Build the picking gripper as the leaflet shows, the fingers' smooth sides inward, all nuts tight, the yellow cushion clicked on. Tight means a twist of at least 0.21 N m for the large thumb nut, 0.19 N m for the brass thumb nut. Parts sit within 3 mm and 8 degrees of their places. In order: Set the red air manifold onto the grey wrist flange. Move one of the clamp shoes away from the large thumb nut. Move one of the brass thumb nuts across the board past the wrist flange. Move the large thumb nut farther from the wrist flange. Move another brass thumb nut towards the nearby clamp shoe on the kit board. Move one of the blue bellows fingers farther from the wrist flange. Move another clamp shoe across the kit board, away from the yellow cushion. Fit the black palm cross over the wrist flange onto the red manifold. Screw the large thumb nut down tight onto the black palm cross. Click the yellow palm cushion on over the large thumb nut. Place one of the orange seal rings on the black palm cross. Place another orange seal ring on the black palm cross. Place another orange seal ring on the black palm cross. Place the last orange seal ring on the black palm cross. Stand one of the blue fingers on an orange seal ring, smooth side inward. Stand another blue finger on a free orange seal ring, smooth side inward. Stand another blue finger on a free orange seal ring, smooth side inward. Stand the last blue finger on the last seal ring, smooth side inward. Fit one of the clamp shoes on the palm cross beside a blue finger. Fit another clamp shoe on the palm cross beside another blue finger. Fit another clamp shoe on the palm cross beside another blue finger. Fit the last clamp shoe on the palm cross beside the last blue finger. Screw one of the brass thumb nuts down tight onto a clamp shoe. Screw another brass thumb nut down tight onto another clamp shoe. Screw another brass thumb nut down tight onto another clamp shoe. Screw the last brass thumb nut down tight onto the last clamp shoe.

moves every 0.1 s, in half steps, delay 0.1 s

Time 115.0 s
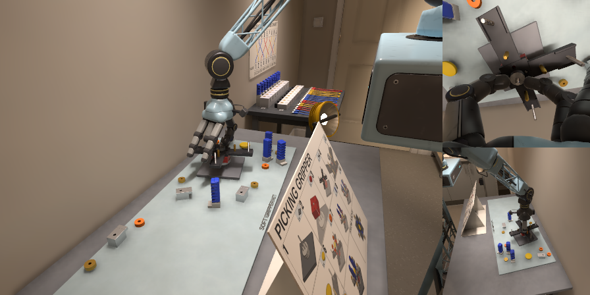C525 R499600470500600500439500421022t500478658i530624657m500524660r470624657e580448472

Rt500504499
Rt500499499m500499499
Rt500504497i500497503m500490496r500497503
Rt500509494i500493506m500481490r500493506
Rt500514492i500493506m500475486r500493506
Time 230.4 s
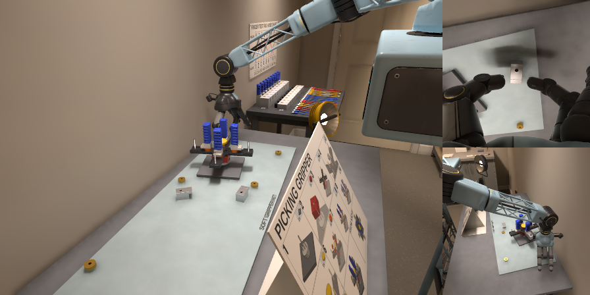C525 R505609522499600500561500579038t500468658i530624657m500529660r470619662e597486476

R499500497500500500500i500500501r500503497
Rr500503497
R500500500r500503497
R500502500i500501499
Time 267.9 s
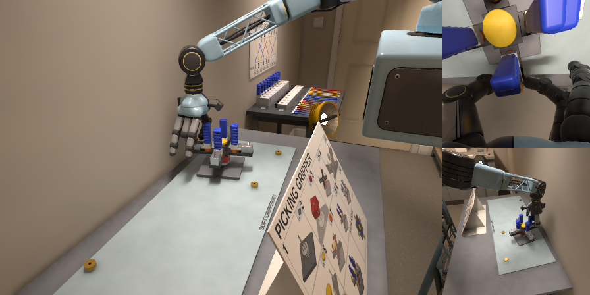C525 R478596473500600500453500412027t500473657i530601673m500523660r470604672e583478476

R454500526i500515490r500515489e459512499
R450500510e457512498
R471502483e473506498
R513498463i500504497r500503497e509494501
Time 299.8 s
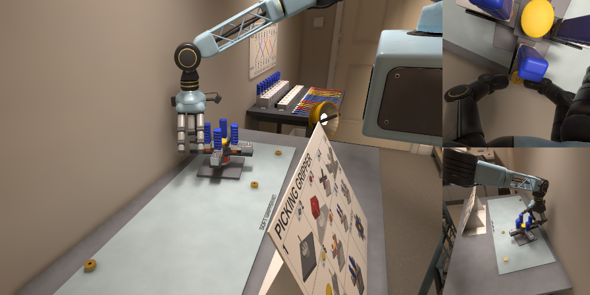C525 R475593474500600500502500400023t500475658i530625657m500522660r470625657e579476476

Rt500503499m500500499
R500500500t500504499m500500499
Rt500504500
hold
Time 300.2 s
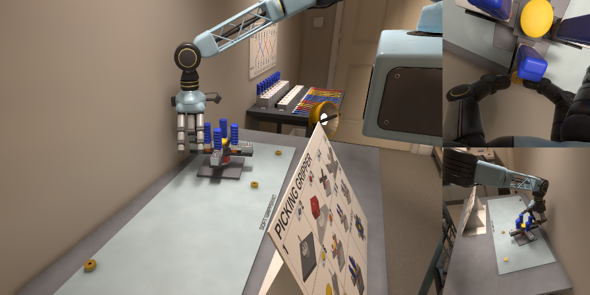C525 R475593474500600500501500400019t500479658i530625657m500521660r470625657e579476476

Rt500504500
Rt500500499
Rt500502498i500498502m500493497r500498502
Rt500508495i500495505m500483492r500493506
Rt500513492i500493506m500476486
R500500500500516500500i500492506m500476486r500492506
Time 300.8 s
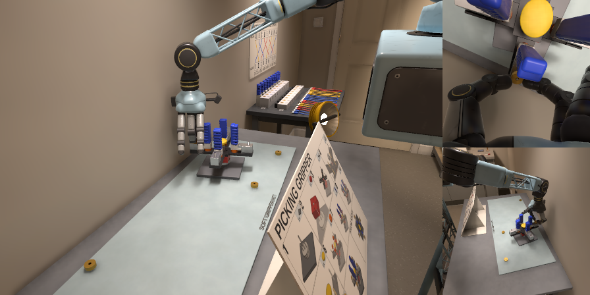C525 R475593474500600500501500400017t500481658i530623659m500521660r470622659e579476476

R500500500500540500500t500515491i500492506m500475485r500492506e504504500
R500500500500556500500i500492506r500492506
R500500500500558500500i500492505r500492505e500502500
R500500500500542500500i500492505r500492505
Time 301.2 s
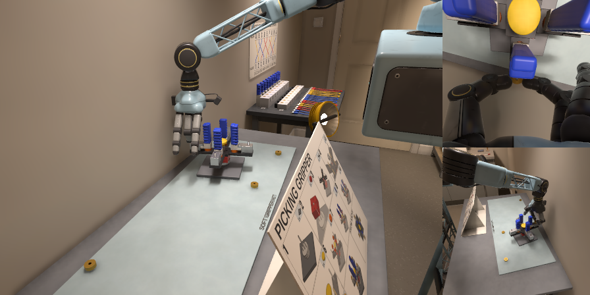C525 R475593474500600500479500402016t500481658i530613667m500521660r470612667e579476476

R500500500500520500500i500492505m500476486r500492505
Ri500492505r500492505
hold
Rt500513492i500497501m500479488
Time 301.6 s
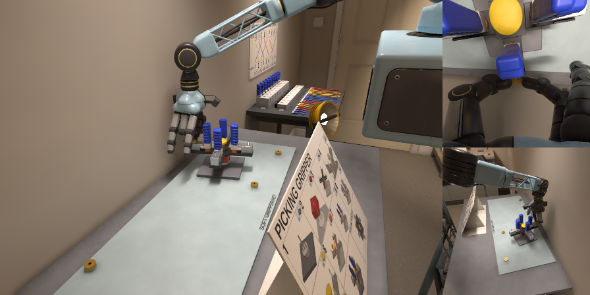C525 R475593474500600500461500408015t500481658i530603673m500520660r470603673e579476476

Rt500506496i500501499m500490495r500501499
R500498500t500499500i500504498m500499500r500503498
Rm500501500
Rt500499500
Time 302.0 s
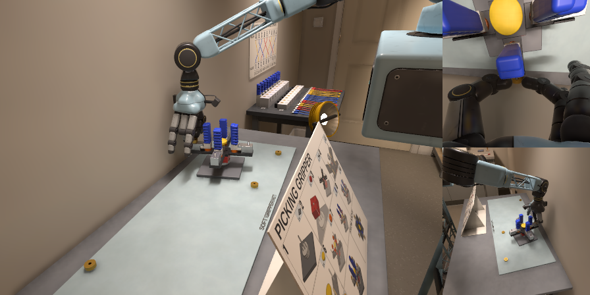C525 R475593474500600500461500408015t500481658i530603673m500520660r470602673e579476476

R500498500t500498500m500502500
R500496500t500495500i500506496m500503500r500508496
R500490500t500492500i500512492m500506500r500515491
R500480500t500492500i500516489m500506500r500513491
R496476491500502500500t500495500i500512490m500503500e500492500
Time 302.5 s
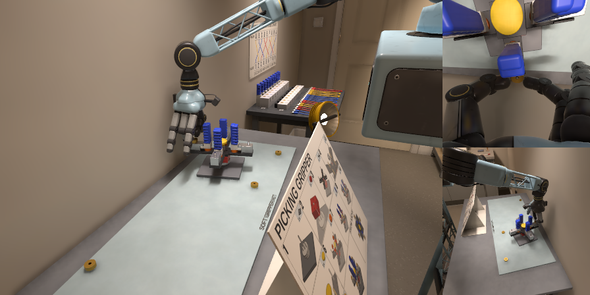C525 R475592474500600500461500408023t500476658i530609669m500523660r470611668e579475476

R490480478t500500499i500509493m500498500r500505496
R480488455500504500500t500498500i500506495m500501500r500505496
R470494433500506500500t500497500m500503500r500505496e463494496
R460496411498510499500i500501499r500505496e454502496
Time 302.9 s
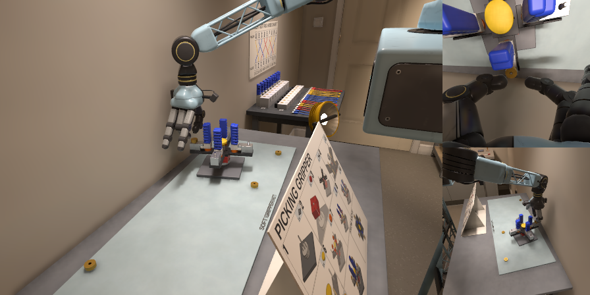C525 R473588470500600500459500409029t500472657i530623658m500525660r470617664e578473476

R453500400498510499500r500505496e443504494
R451502394500510500500r500505495e435502492
R451508391500512500500e432508490
R451510391498512499500e427516487
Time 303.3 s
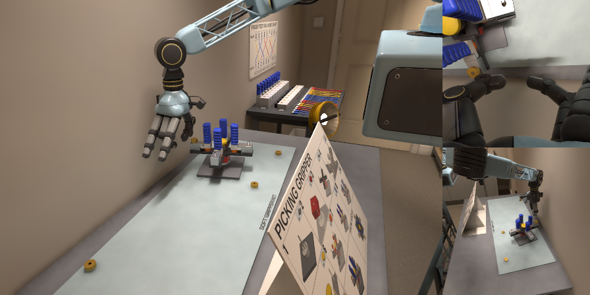C525 R464588451500600500453500412035t500470658i530624657m500529660r470622659e567473474

R451512391498510499500e420516482
R451516391499510502500e423522480
R451518391499510502500e423524477
R452518392500512500500e416528473
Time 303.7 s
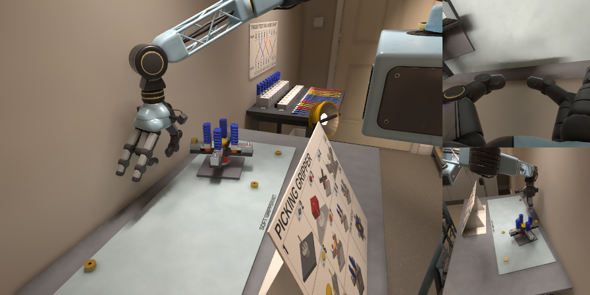C525 R454591429500600500446501416036t500469658i530624657m500529660r470624657e550476471

R451518391500512500500e413522467
R452526390497510501500
R451522391497510501500e417528460
R451522394499510502500e418534454
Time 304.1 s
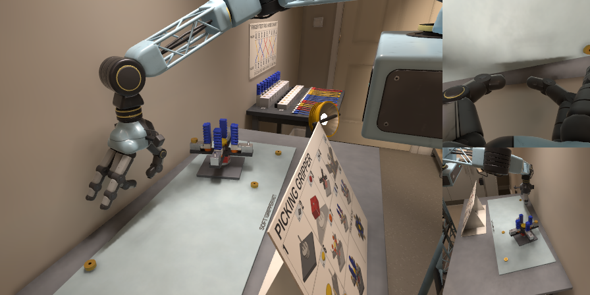C525 R444595406500600500439500421036t500469658i530624657m500529660r470625657e532481464

R453526391500510500500e415540447
R452526392500510500500e414534442
R453528391499512502500e418536439
R454524401499510502500e426534440
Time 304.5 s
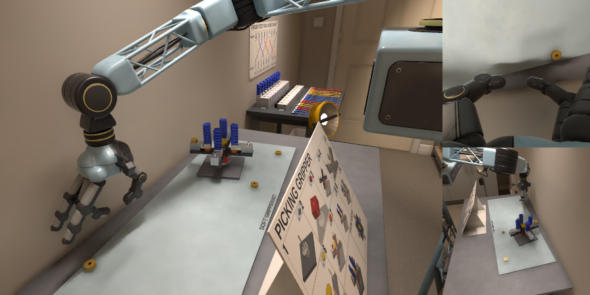C525 R434600384501600500433501426036t500469658i530624657m500529660r470625657e515488453

R460524411499508502500e438530444
R470528433499506502500e452528452
R479528453499504502500e468522467
R489528475499502502500e483520481
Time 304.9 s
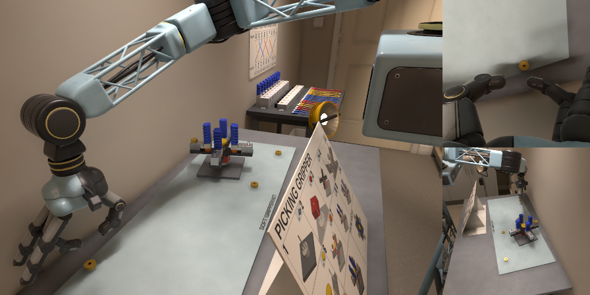C525 R425606366501600500428501430036t500469658i530624657m500529660r470625657e501494441

R496528491e493522489
R501520498
R502510501
hold
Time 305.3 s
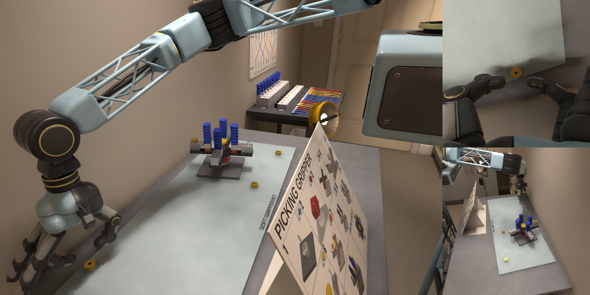C525 R424611363501600500427500431036t500469658i530624657m500529660r470625657e499498438

hold
R499518502
R499538502
R498552503e496534488
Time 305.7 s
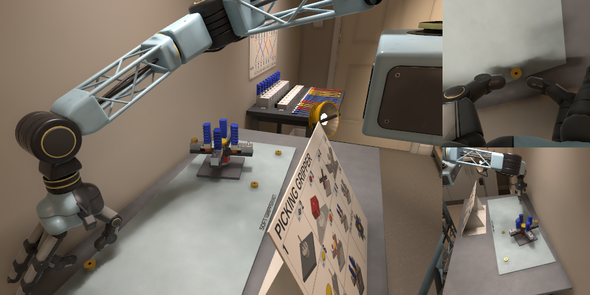C525 R424612363500600500428500431036t500469658i530624657m500529660r470625657e499499438

R498548503502502501500t500502500m500498500e497534489
R502530501t500505500m500495500e500518496
R500510500t500505500m500495500
R500504500m500495500
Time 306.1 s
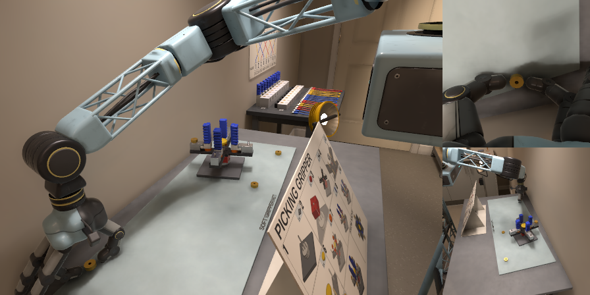C525 R423621363500600500427500432032t500471657i530624657m500526660r470625657e498504436

Rm500496501
Rt500502501m500496501
Rt500503501m500496501
Rt500503500m500495500
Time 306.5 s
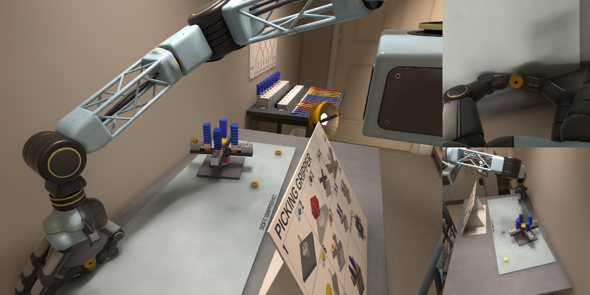C525 R423621364500600500427500432023t500474657i530624657m500521660r470625657e498504436

Rt500499500m500499500
Rt500500499i500498502m500497498r500498502
R500500500t500502499i500493506m500496498r500494505
R500482500r500493506
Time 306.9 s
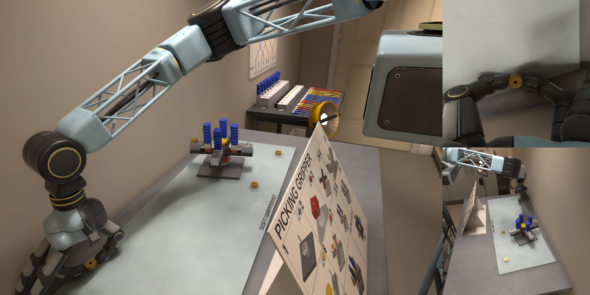C525 R423621363500600500427500432021t500475657i530624657m500519659r470624657e498504436

R502460501i500492506m500496499r500492506e504480509
R510446511500502500500t500503500i500492506m500496499r500492506
R524446522500508500500i500492506r500492506
R538448541500514500500t500503499i500492505m500495498r500492505e541464545
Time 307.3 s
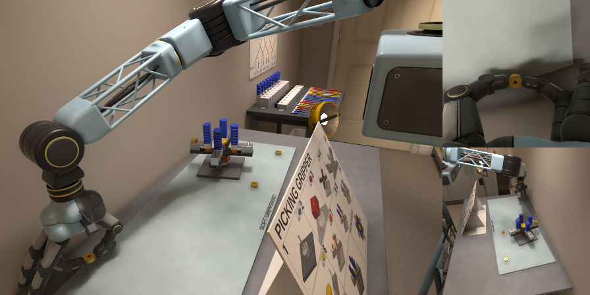C525 R424615364500600500427500432020t500476657i530615665m500519660r470615664e499500438

R551448558498518499500t500503499i500494504r500492505e560464559
R564450576498524499500i500495503r500492505e575466566
R570448586499526497500i500495503r500493504e588458571
R575452589499528497500e596460569
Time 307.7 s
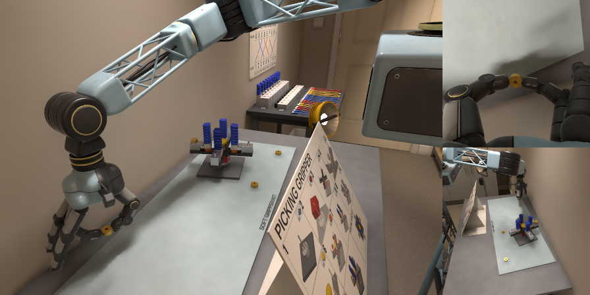C525 R434604375499600500419499442019t500476658i530607671m500519660r470605671e511492450

R575452589499528497500e599458564
R575454589501528498500e602462556
R575456589501528498500e601464549
R574460591501528498500e607462547
